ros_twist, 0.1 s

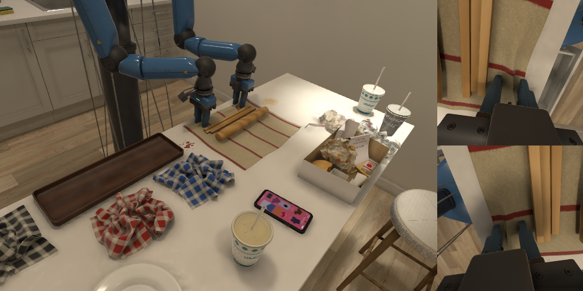R 411 27 934, 0 0 -100, 100 -1 0, 29. L 413 255 933, 0 0 -100, -100 1 0, 28. Base. Camera 1044 -642 1560, -49 61 -63, 73 68 9

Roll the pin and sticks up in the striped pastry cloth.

right_twist: {linear: {x: 0.012, y: -0.002, z: -0.005}, angular: {x: 0.00, y: 0.00, z: 0.00}}
right_gripper: {position: 0.023}
left_twist: {linear: {x: 0.010, y: -0.005, z: 0.000}, angular: {x: -0.03, y: -0.02, z: 0.00}}
left_gripper: {position: 0.022}
cmd_vel: {linear: {x: 0.000, y: 0.000}, angular: {z: 0.00}}
